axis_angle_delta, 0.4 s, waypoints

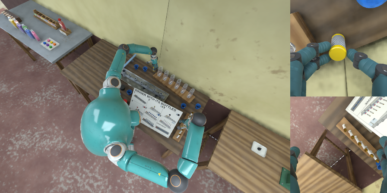R 467 -171 314, 0 0 -100, 0 100 0, 126, tips 0 -75 146, 12 74 147, -12 74 147. L 461 607 56, 13 2 -99, -22 98 -1, 25, tips 0 22 146, 12 -20 146, -12 -20 146. Base. Camera 139 -352 1219, 12 47 -88, 98 -20 3

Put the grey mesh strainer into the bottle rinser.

right position: 0.0 0.0 0.0
left position: 0.0 0.0 0.0; gripper: 0.7; thumb: 0.0 -1.0 -0.2; index: 0.0 0.7 -0.1; middle: 0.0 0.8 -0.1
base: 0.0 0.0 0.0
